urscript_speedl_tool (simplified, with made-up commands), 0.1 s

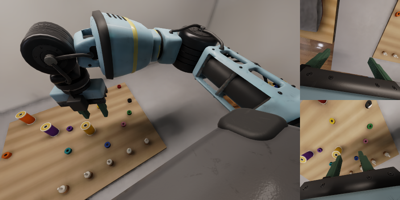R -173 304 198, 0 100 -1, 99 0 12, 48. L -545 239 -147, 0 100 0, 87 0 50, 110. Base. Head -30 50. Camera 420, 0 77 64, 100 0 0

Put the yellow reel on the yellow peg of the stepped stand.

right: speedl(in_tool([-0.016, -0.148, 0.074, 0.01, 0.00, -0.06]), a=5)
right: rq_move(144)
left: speedl(in_tool([0.000, 0.000, 0.000, 0.00, 0.00, 0.00]), a=5)
left: rq_move(0)
set_base([0.000, 0.000, 0.00])
set_head([0.00, 0.00])
